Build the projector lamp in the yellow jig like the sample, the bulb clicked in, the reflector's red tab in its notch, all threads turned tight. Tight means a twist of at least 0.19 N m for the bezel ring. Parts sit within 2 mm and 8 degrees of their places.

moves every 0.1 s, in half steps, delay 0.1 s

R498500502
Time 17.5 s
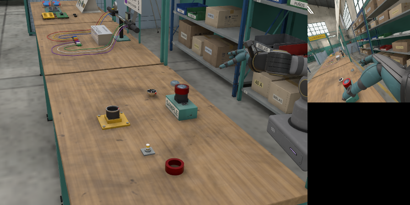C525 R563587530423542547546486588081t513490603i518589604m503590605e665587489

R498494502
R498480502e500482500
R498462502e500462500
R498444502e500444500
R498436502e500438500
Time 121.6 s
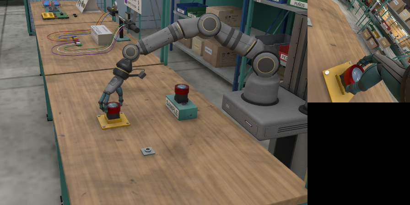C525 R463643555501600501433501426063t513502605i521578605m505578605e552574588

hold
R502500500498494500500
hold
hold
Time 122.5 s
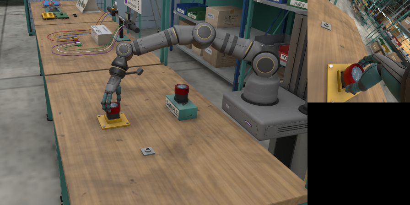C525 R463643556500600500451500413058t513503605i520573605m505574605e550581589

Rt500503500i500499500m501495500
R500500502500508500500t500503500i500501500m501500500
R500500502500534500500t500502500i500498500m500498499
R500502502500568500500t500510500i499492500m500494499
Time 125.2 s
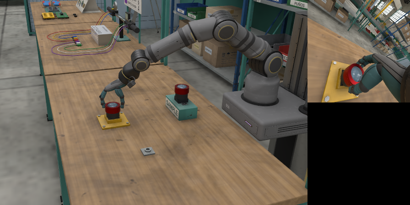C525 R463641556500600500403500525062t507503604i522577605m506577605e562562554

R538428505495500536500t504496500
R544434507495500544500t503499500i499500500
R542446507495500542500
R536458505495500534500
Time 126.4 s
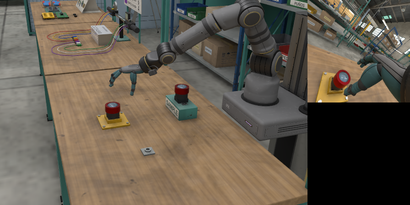C525 R472625557466594495409469526073t513497605i520582605m505582605e580550548

hold
hold
hold
hold
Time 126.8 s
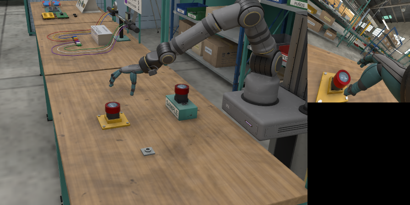C525 R472625557466594495409469526073t513497605i520582605m505582605e580550548

hold
hold
hold
hold
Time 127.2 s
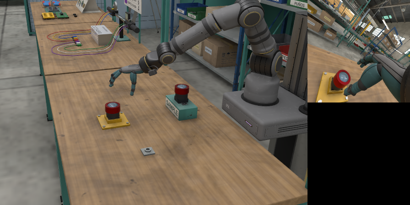C525 R472625557466594495409469526073t513497605i520582605m505582605e580550548

done
